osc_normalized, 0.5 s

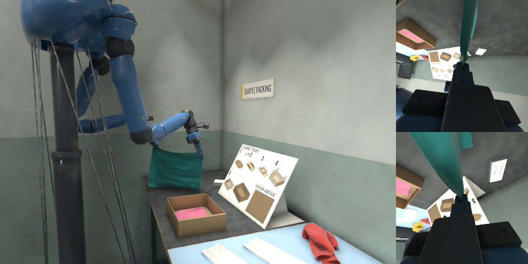R 513 -142 217, 24 -27 -93, 75 66 0, 2. L 333 59 256, 47 -53 -70, 75 66 0, 3. Base. Camera -177 -1208 462, 53 84 -10, 85 -53 -1

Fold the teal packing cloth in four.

[-0.117, 0.130, 0.054, -0.054, -0.044, -0.002, 0.94, -0.125, 0.135, -0.002, -0.052, -0.046, 0.009, 0.93, 0.000, 0.000, 0.000]
